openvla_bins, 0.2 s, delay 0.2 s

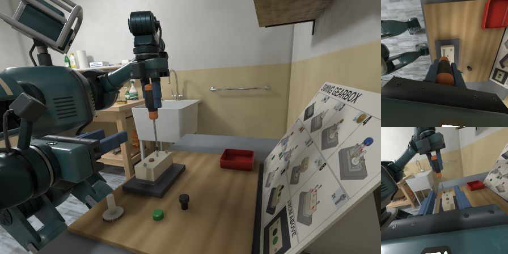R -157 18 376, 36 -27 89, 93 5 -36, 46. L -109 -68 565, 7 96 27, 79 11 -61, 29. Base. Camera 1159, -6 -96 -26

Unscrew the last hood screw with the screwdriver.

128 128 128 128 128 128 107 127 129 128 123 45 105 2 128 128 128
